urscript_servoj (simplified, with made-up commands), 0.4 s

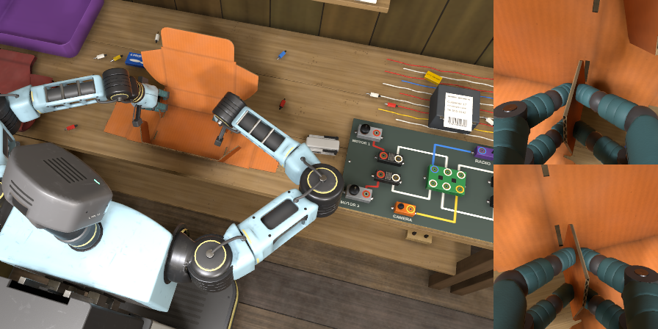R joints 84 45 -94 107 -113 64 163, 534 -118 59, 38 18 -91, 7 97 23, 0, tips 19 -6 130, 19 7 131, -19 6 129, -19 -8 131. L joints 75 42 -83 105 -117 70 161, 534 101 59, 37 -18 -91, -5 97 -22, 0, tips 19 6 129, 19 -7 131, -19 -8 132, -19 3 128. Torso joints 614. Base. Camera -65 -378 1181, 38 14 -91, 26 -96 -4
right: servoj([1.4623, 0.7909, -1.6323, 1.8626, -1.9663, 1.1176, 2.8508])
right: rq_move(255)
right: set_thumb([0.019, -0.006, 0.130])
right: set_index([0.019, 0.007, 0.131])
right: set_middle([-0.019, 0.006, 0.129])
right: set_ring([-0.019, -0.008, 0.131])
left: servoj([1.3113, 0.7347, -1.4538, 1.8385, -2.0374, 1.2227, 2.8056])
left: rq_move(255)
left: set_thumb([0.019, 0.006, 0.129])
left: set_index([0.019, -0.007, 0.131])
left: set_middle([-0.019, -0.008, 0.132])
left: set_ring([-0.019, 0.003, 0.128])
set_torso([0.614])
set_base([0.000, 0.000, 0.0000])

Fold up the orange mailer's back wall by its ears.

right: servoj([1.2409, 0.7359, -1.3860, 1.8743, -2.1414, 1.2948, 2.9919])
right: rq_move(254)
right: set_thumb([0.020, 0.017, 0.116])
right: set_index([0.019, -0.028, 0.102])
right: set_middle([-0.019, -0.032, 0.094])
right: set_ring([-0.020, 0.017, 0.119])
left: servoj([1.2797, 0.6927, -1.4221, 1.8451, -2.1176, 1.2879, 2.9715])
left: set_thumb([0.019, -0.014, 0.118])
left: set_index([0.018, 0.031, 0.098])
left: set_middle([-0.020, 0.030, 0.102])
left: set_ring([-0.020, -0.021, 0.114])
